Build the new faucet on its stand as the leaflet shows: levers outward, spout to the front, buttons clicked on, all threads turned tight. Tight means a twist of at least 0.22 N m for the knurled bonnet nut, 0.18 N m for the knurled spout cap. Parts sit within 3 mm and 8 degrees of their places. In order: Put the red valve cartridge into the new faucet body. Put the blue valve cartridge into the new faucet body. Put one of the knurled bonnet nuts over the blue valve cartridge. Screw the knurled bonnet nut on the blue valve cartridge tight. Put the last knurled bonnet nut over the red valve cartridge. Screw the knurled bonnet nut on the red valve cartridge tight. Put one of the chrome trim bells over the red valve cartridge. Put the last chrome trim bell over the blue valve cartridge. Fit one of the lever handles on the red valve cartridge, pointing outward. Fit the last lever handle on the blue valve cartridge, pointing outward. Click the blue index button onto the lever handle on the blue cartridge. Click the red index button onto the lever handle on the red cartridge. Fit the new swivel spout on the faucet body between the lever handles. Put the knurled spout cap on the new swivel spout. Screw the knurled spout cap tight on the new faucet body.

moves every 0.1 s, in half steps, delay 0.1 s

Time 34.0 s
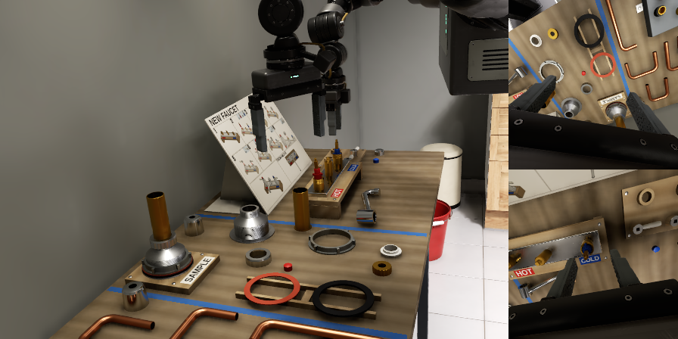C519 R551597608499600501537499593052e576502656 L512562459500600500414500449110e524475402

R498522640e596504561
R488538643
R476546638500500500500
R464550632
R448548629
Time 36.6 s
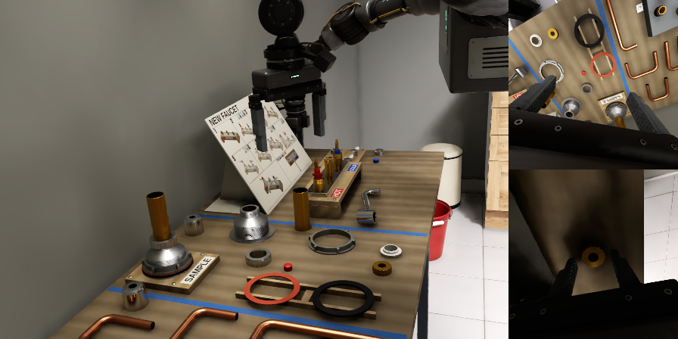C519 R526635673500600500537500593052e572530649 L512562459500600500414500449110e523474402

R503514501
hold
hold
hold
R500500500500500500460
R500500500500500500460
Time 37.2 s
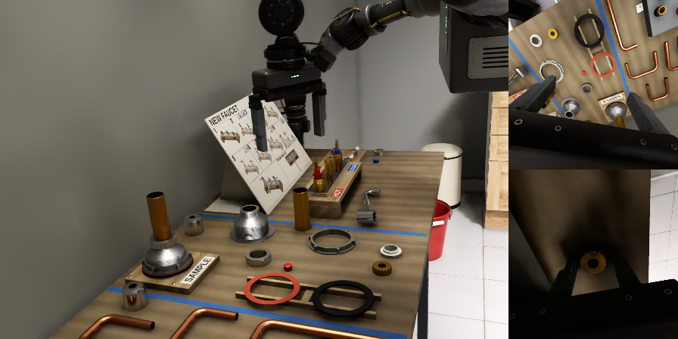C519 R527638673500600500537500593052e572532648 L512562459500600500414500449110e523475402

R500500500500500500460
R500500500500500500463
hold
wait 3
R501480497
R503456497500498500500
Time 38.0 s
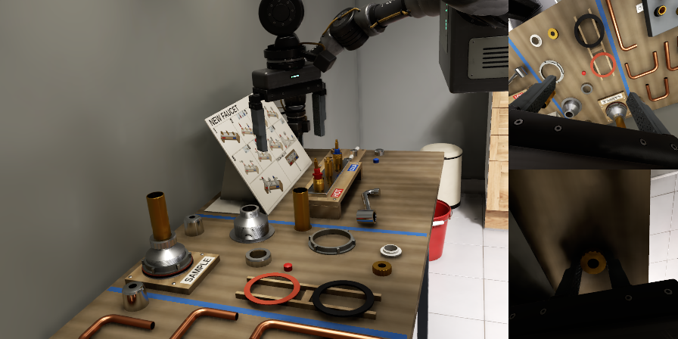C519 R527637673500600500537500593036e572531649 L512562459500600500414500449110e523475402

R515424489500488500500e537422549
R534408476500472500500e554404560
R567416453499444498500e576410565
R592434434497420499500e595438563
R608452420497406499500e603458557
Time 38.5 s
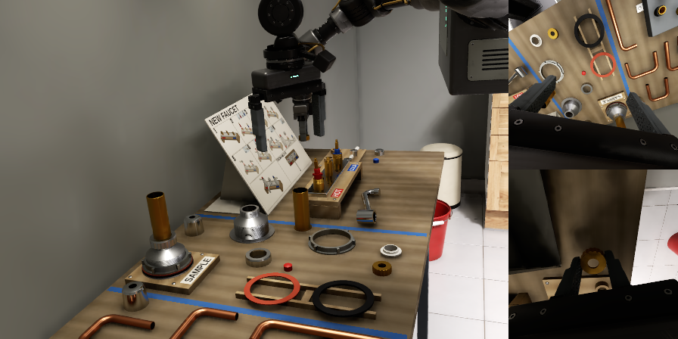C519 R534621667500600501514499599036e582515659 L512562459500600500414500449110e524475402

R608458414497398499500e599474545
R598460402499392498500e573480531
R580458391499388498500e541478516
R556458376499384498500e500476500
R529458366499382498500e456474483
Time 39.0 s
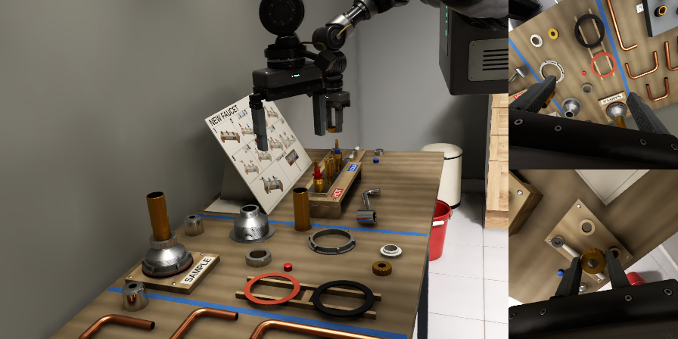C519 R558609642499600500427499569036e601507669 L513562459500600500414500449110e524475402

R501460363499386498500
R480462363499390498500
R468464365499398498500
R467468374500406500500
R470476396500422500500
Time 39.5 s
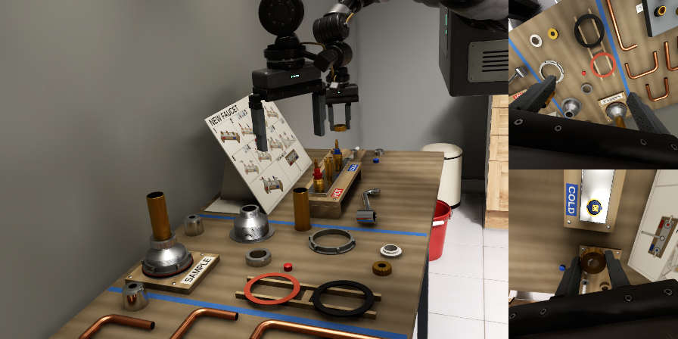C519 R554600610500600500401500489036e579502657 L512562459500600500414500449110e524475402

R478488421500440500500e426488442
R486506452500466500500e455502464
R493520479498484501500e476514478
R499524496
R501516502
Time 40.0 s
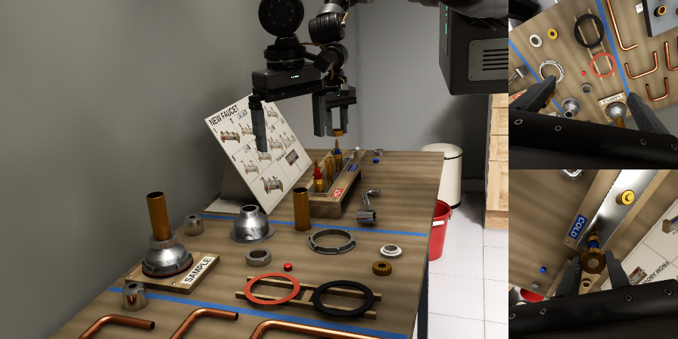C519 R551602599500600500408500461036e568502649 L512562459500600500414500449110e524475402

hold
R500502500
hold
hold
hold
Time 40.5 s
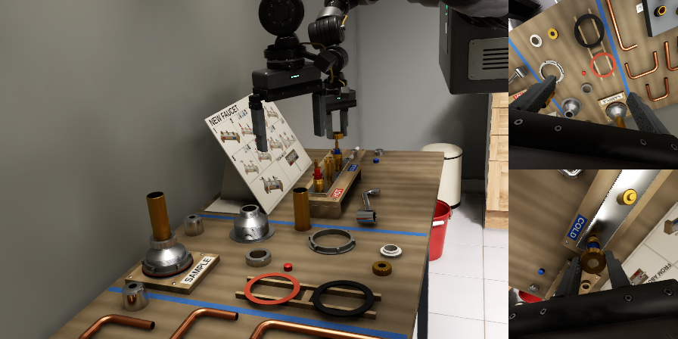C519 R551603599500600500408500461036e568503649 L512562459500600500414500449110e524475402

R501514502
R501528502
R500542500
R498546501
R498546501
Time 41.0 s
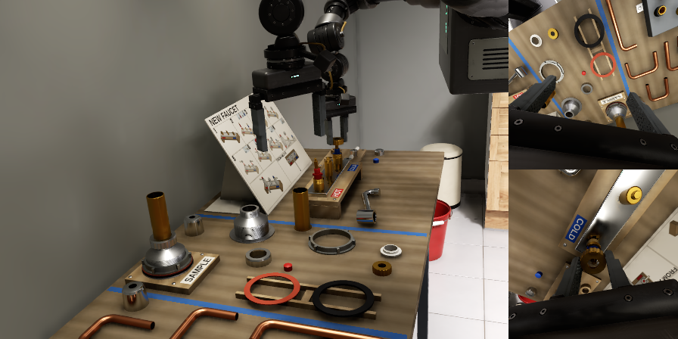C519 R551609600500600500408500461036e568508649 L512562459500600500414500449110e524475402

R500540500
R500530500
R502522499
hold
R500504500
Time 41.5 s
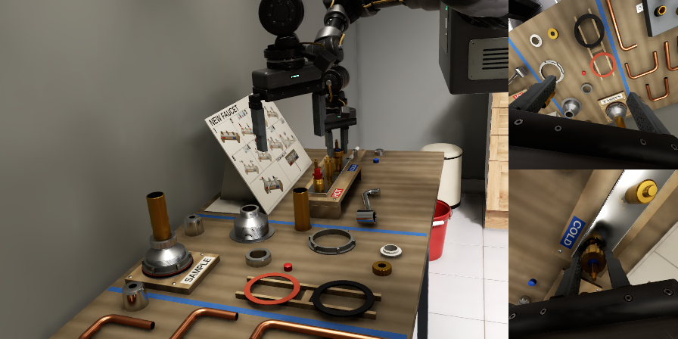C519 R551616600500600500408500461036e567513648 L512562459500600500414500449110e524475402

hold
hold
R500504500500548500500
R500504500500596500500e499506498
R500504500500626500500
R500504500500630500500
